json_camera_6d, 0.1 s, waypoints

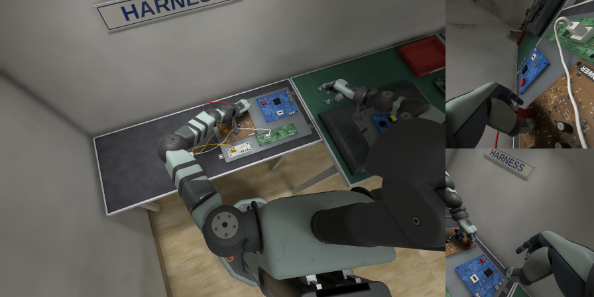R 380 -201 860, -48 15 86, -48 -87 -13, 19, tips 13 17 104, 13 62 105, 5 36 62, -8 34 55. L 100 -175 1073, 8 6 99, -78 63 2, 20, tips 13 -17 104, 13 -62 105, 5 -37 65, -8 -34 58. Base. Camera 985, 1 -35 -94
{"right": {"position": [0.380, -0.201, 0.860], "rotation": [-0.728, 0.480, -0.490, -0.485, -0.865, -0.127], "gripper": 0.019, "thumb": [0.013, 0.017, 0.104], "index": [0.013, 0.062, 0.105], "middle": [0.005, 0.036, 0.062], "ring": [-0.008, 0.034, 0.055]}, "left": {"position": [0.100, -0.175, 1.073], "rotation": [0.621, 0.777, -0.103, -0.780, 0.626, 0.025], "gripper": 0.020, "thumb": [0.013, -0.017, 0.104], "index": [0.013, -0.062, 0.105], "middle": [0.005, -0.037, 0.065], "ring": [-0.008, -0.034, 0.058]}, "base": [0.000, 0.000, 0.000]}

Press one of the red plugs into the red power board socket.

{"right": {"position": [0.381, -0.201, 0.859], "rotation": [-0.731, 0.473, -0.492, -0.479, -0.869, -0.123], "gripper": 0.020, "thumb": [0.013, 0.017, 0.105], "index": [0.013, 0.061, 0.105], "middle": [0.005, 0.036, 0.063], "ring": [-0.008, 0.033, 0.056]}, "left": {"position": [0.107, -0.163, 1.054], "rotation": [0.622, 0.776, -0.102, -0.778, 0.627, 0.027], "gripper": 0.023, "thumb": [0.013, -0.014, 0.104], "index": [0.012, -0.064, 0.105], "middle": [0.005, -0.037, 0.066], "ring": [-0.008, -0.034, 0.057]}, "base": [0.000, 0.000, 0.000]}
